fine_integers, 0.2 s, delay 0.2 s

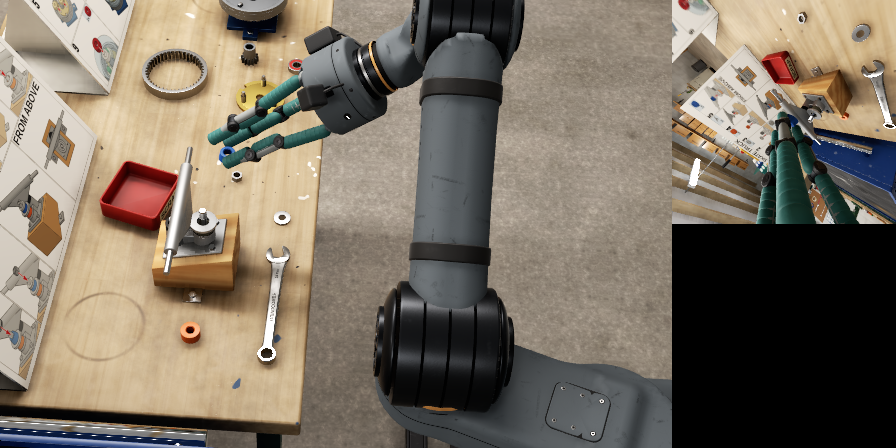R 437 -435 173, 81 8 -58, -57 -5 -82, 24. Camera 317 417 1076, -1 -63 -77, -100 -4 5
43682,-43529,17262,-17049,15550,-8032,2352

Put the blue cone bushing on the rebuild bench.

42721,-46026,6069,-16982,15603,-8164,2052
